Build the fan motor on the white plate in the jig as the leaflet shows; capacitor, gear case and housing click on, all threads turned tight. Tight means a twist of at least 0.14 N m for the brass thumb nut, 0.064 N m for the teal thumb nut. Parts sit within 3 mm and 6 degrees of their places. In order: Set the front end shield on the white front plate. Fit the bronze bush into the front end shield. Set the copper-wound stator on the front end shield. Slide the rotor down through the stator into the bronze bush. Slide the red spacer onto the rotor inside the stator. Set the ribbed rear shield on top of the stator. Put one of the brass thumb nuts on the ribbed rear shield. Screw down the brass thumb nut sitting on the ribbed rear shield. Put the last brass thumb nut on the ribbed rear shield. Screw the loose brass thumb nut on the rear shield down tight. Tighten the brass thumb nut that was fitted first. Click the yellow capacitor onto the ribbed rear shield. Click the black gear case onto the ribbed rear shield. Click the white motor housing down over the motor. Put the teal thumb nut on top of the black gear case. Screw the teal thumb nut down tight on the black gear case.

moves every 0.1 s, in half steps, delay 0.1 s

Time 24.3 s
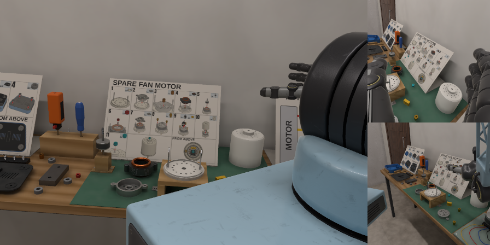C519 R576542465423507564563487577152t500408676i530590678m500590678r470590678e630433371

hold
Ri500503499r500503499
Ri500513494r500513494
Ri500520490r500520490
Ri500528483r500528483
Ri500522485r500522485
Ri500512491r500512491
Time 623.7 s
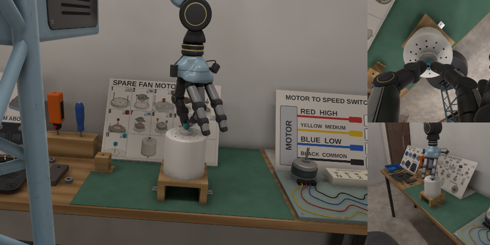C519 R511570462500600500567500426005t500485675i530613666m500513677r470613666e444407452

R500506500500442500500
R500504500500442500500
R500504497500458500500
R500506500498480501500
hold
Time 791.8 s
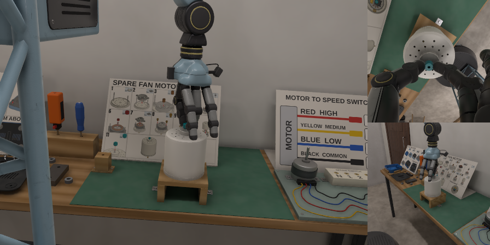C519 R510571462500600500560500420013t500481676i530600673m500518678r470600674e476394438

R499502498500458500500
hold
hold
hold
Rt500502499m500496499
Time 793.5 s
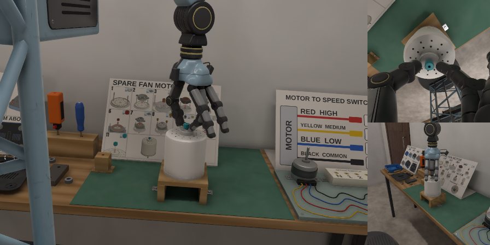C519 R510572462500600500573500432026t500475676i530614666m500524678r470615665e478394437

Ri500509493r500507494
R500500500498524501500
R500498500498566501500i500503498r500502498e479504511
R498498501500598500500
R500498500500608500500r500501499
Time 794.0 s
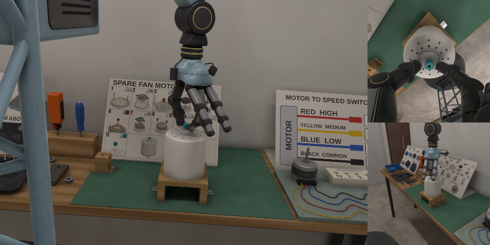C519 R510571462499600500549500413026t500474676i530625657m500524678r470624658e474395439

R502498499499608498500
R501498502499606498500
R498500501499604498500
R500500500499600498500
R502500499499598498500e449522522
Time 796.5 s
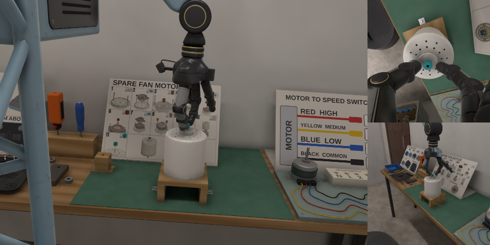C519 R510571462499600500555501584026t500474676i530625657m500524678r470624657e428421457

R502500499500584500500e462542509
R502500499500582500500e451556512
R498500501499568498500
R498500501500536500500
hold
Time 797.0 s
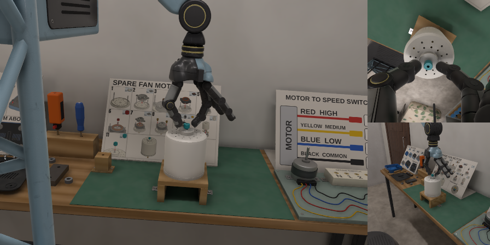C519 R510571462499600499596501529026t500474676i530625657m500524678r470624657e421430459

hold
hold
R499500498500500497500
hold
hold
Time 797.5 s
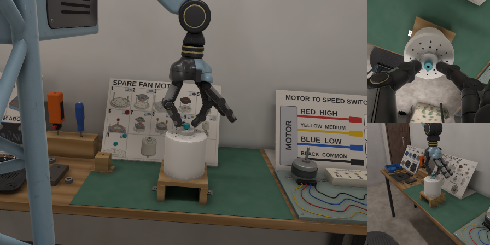C519 R510571462500600500596500528026t500474676i530625657m500524678r470624657e420430459

hold
hold
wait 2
Rt500503500m500497500
Rt500505500m500495500
hold
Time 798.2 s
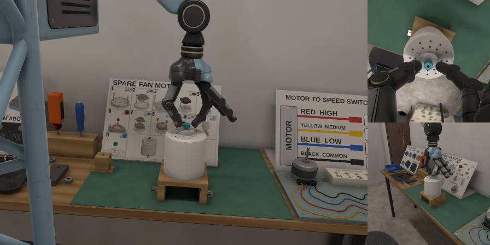C519 R510571462500600500596500528022t500476676i530625657m500522678r470624657e420430459

Rt500505500m500495500
Rt500505500m500495500
Rt500505500m500495500
Rt500501499m500498499
Rt500503498i500498501m500494497r500497503
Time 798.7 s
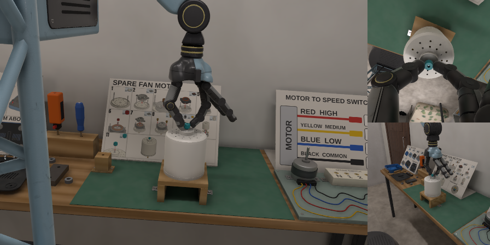C519 R510571462500600500596500528014t500480676i530625657m500518679r470624657e420430459

Rt500506497i500494505m500489495r500493506
Rt500507497i500493506r500493506
Ri500492506r500492506
Ri500492506r500492506
Ri500492506r500492506
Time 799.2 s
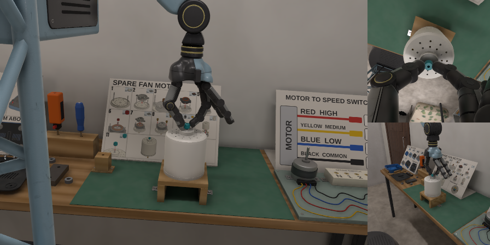C519 R510571462500600500596500528012t500481675i530614665m500517677r470615665e420430459

Ri500492505r500492505
Ri500492505r500492505
Ri500492505r500492505
Ri500492505r500492505
hold
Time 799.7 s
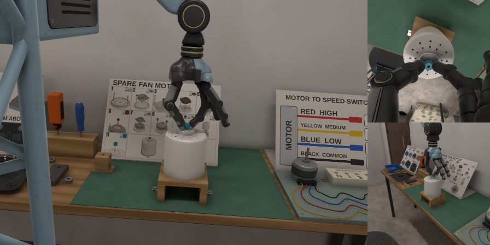C519 R510571462500600500596500528012t500481675i530603673m500517677r470603673e420430459

hold
R499504498t500513495i500501499m500480492r500500499
R499506498t500521491m500468484r500502499
R500504500t500524488i500501499m500464480r500499500
Ri500498501r500497501
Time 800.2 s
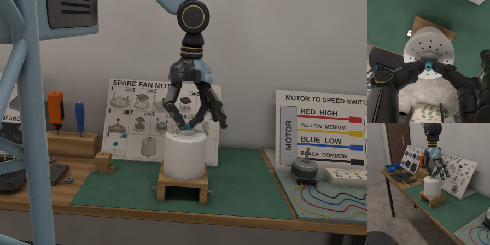C519 R510572462500600500596500528010t500482675i530601674m500516677r470601674e420430459

Rt500524489i500496502m500464480r500497501
Rr500497501
Ri500497501
hold
Ri500498501r500498501
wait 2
R500508500
R500510500
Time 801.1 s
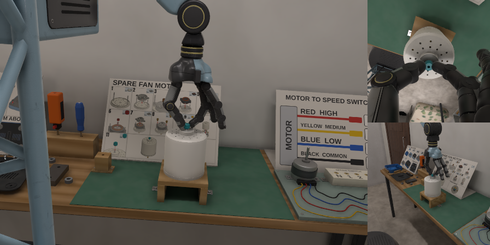C519 R510572462500600500596500528010t500482674i530595676m500516677r470594676e420430459

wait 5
R500512500
R500514500
hold
hold
R499512498
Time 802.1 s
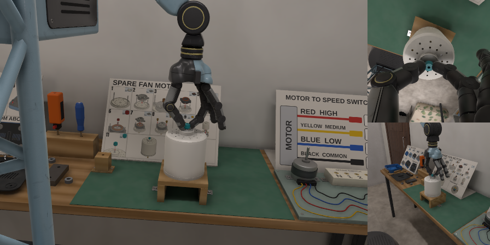C519 R510572462500600500596500528010t500482674i530595676m500516677r470594676e420430459

hold
hold
hold
R500516500
R500518500
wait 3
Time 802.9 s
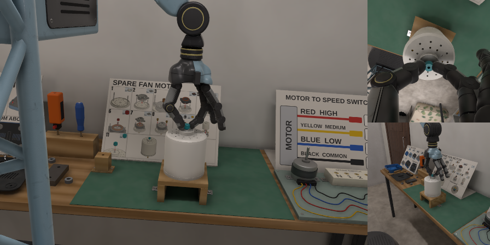C519 R510573462500600500596500528010t500482674i530595676m500516676r470594676e420431459

hold
hold
R500512500
R499508498
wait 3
R500510500
hold
hold
R500506500t500520492i500499500m500469485
R500504500t500517493m500473488
Rt500515494m500476489
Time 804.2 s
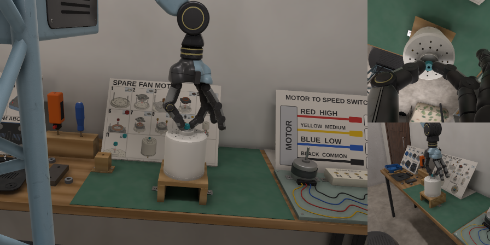C519 R510572462500600500596500528010t500482675i530594677m500516677r470594676e420430459

Rt500514495m500478491
Rt500512495m500480491
Rt500512496m500481492
Rt500511496m500482493
hold
Rm500483493
hold
R498504501t500510497m500484494
R498502501t500508497m500486495
R499500498m500487495
Rt500507498m500488496
R500502500m500489496
Rt500506498e496506501
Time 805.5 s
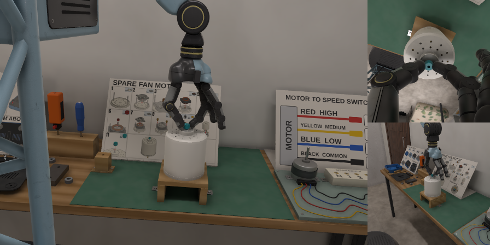C519 R510572462500600500596500528012t500481675i530594677m500517677r470594676e420430459

Rm500490496
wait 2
Rt500505498m500491497
R500500500t500504499i500501500m500492498
Ri500502499m500493498r500502499
Ri500503498r500503499
Rt500504499i500504498m500494498r500505498
Ri500505498r500505498
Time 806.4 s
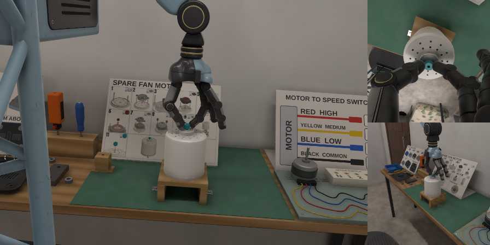C519 R510572462500600500596500528013t500481676i530596675m500517678r470597675e420430459

Rt500503499i500505498r500504498
Rr500504498
Ri500503498r500503498
hold
Rt500502499m500496498
Rt500501500i500499501m500499500
Rt500499500m500501500r500499501
hold
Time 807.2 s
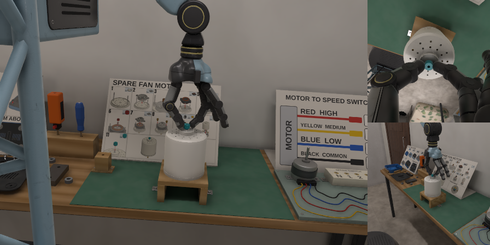C519 R510572462500600500596500528015t500480676i530602673m500519678r470603672e420430459

Rt500499500
Rt500498500m500501500
Rt500496500m500503500
Rt500494500i500507496m500506500r500507496
Rt500496500i500515490m500504500r500515490
Ri500516490r500516489
Rt500499500i500514489r500514489
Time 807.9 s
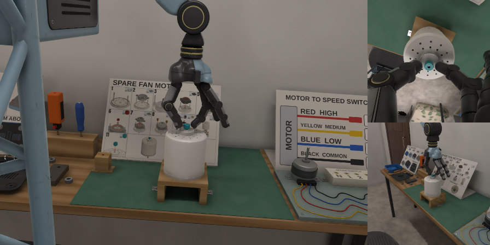C519 R510572462500600500596500528026t500475676i530611667m500523678r470611667e420430459

Ri500509492r500510492
Ri500506495
Ri500504497
hold
Rr500501499
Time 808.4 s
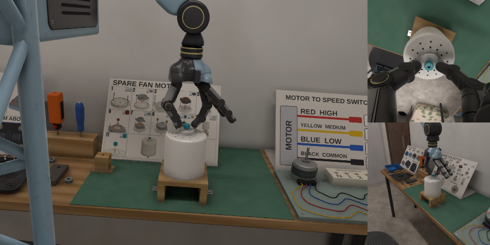C519 R510572462500600500596500528026t500474676i530624657m500523678r470624657e420430459

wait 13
R502500499
hold
hold
hold
hold
hold
Rt500504500m500497500
Rt500505500m500495500
Rt500505500
Rt500505500m500495500
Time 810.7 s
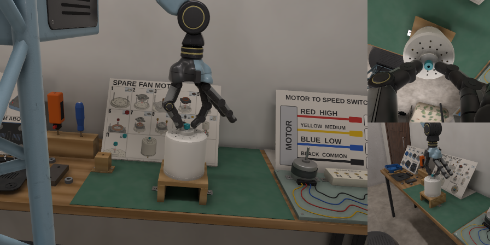C519 R510572462500600500596500528018t500478676i530624657m500520678r470624657e420431459

Rt500505500m500495500
Rt500505500m500495500
Rt500502499i500499501m500497498r500499501
Rt500503498i500494505m500494497r500494505
Ri500493506r500493506
Rt500505498i500492506m500492498r500492506
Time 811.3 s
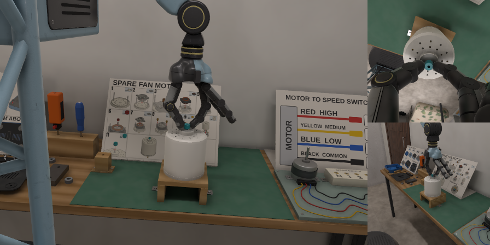C519 R510572462500600500596500528014t500480676i530620661m500517678r470620661e420431459

Rt500505499i500492506m500493498r500492506
Ri500492505r500492506
Ri500492505r500493505
Ri500493504r500493505
hold
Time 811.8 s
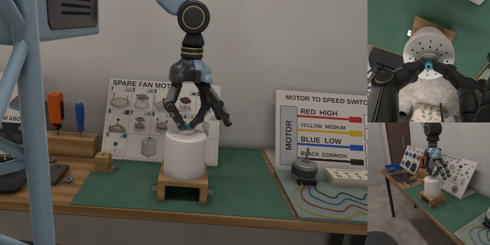C519 R510572462500600500596500528013t500481676i530608669m500517678r470609669e420431459

hold
Rt500507497i500498502m500489496r500498501
Rt500510497i500495503m500486495r500496502
Ri500492504r500495503
Rt500509497r500494503
Ri500494503m500486495r500494503
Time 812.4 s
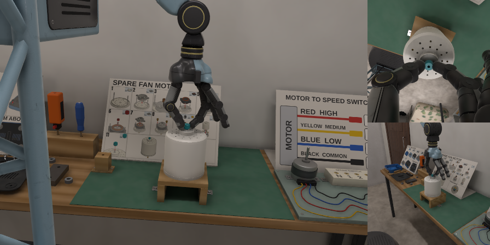C519 R510572462500600500596500528012t500481676i530600673m500517678r470603673e420430459

hold
Ri500497502r500496502
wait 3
R500498500
hold
hold
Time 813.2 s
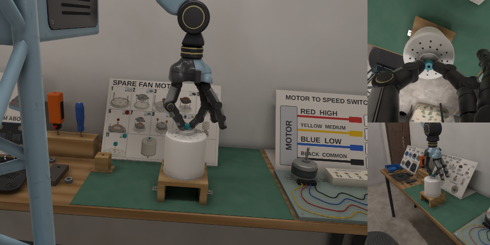C519 R510572462500600500596500528012t500481676i530595676m500517678r470596676e420430459

R502498499
hold
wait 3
R500498500
hold
R500498500
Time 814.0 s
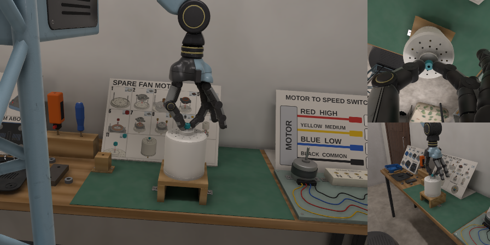C519 R510571462500600500596500528012t500481676i530595676m500517678r470596676e420430459

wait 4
R500498500t500513494m500480491
R500496500t500515493m500476489
R500496500r500499500
Rt500515494
Ri500499500
hold
hold
R500502500t500522490i500502499m500465482r500501499
R500504500t500526487i500501499m500459477r500501500
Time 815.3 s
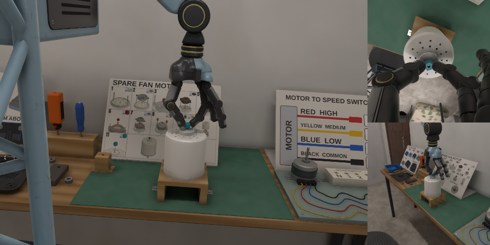C519 R510571462500600500596500528011t500482676i530594676m500517678r470595676e420430459

R500504500t500527487i500501500m500459476
Rr500499500
Ri500499501
hold
hold
R500504500
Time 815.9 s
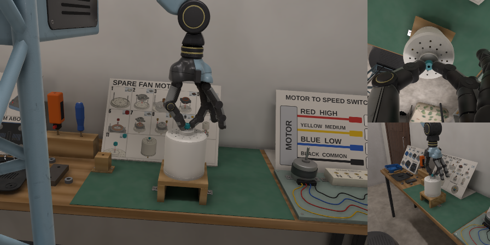C519 R510572462500600500596500528010t500483675i530595676m500516678r470594676e420430459

R500506500
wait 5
R500508500
R500510500
hold
hold
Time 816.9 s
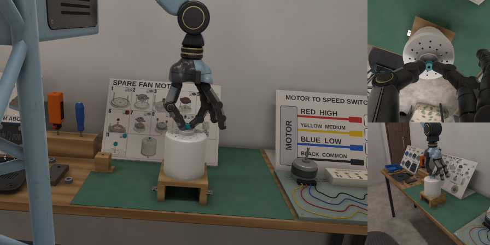C519 R510572462500600500596500528010t500482675i530595676m500516678r470594676e420431459

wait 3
R499512498
R499514498
hold
hold
R498512501
hold
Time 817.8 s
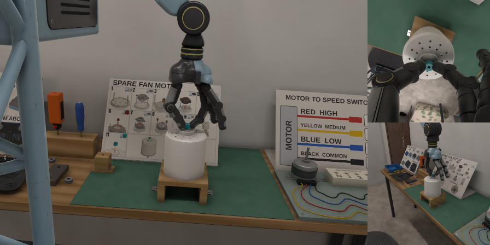C519 R510572462500600500596500528010t500483675i530595676m500516677r470594676e420431459

hold
hold
R499516498
R499518498
hold
hold
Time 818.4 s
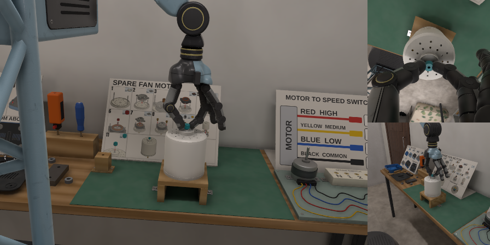C519 R510573462500600500596500528010t500483675i530595676m500516677r470594676e420431459

hold
hold
hold
R500516500t500528486m500458476r500500501
Rm500458475
R500518500
Rm500457475
hold
hold
hold
hold
hold
R498518501
hold
hold
hold
hold
R499518498
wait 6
R497512500t500524488m500462479
R497508500t500521490m500466483
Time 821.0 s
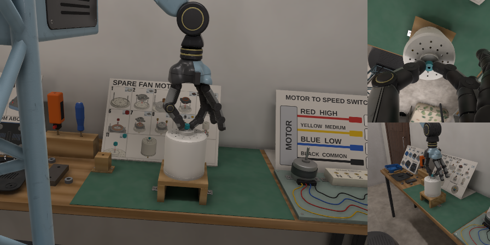C519 R510573462500600500596500528010t500483675i530595676m500516677r470595677e420431459

Rt500519492m500469485
Rt500518492m500471486
Rt500517493m500472487
Rt500516493m500473488
Rm500474489
Rt500515494
Rm500475489
hold
R499508498t500513495m500477491
R500504500t500511496m500481493
R500502500t500509497m500483494
Rt500508497m500485494
Rt500508497m500486495
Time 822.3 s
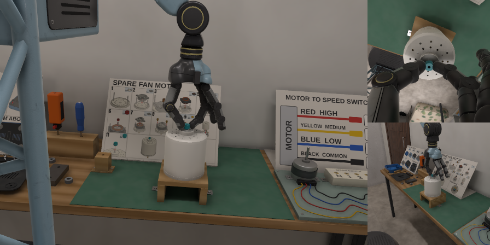C519 R510572462500600500596500528012t500482676i530595676m500517678r470595677e420430459

Rt500507498m500487496
Rm500488496
Rt500506498
Rm500489496
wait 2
R499504498500464500500
R500504500498430501500e501502502
R498504501498416501500
R498504501500414503500
R499504498501414502500e504496499
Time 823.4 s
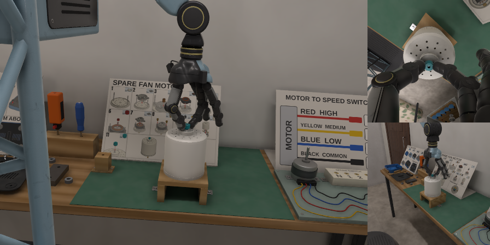C519 R510572462500600500573500569012t500482676i530595676m500517678r470595677e421429459

R499504498501416502500
R497504500500416500500
R498504501498414501500e529470495
R500504500498414501500e553446490
R500504500500414503500
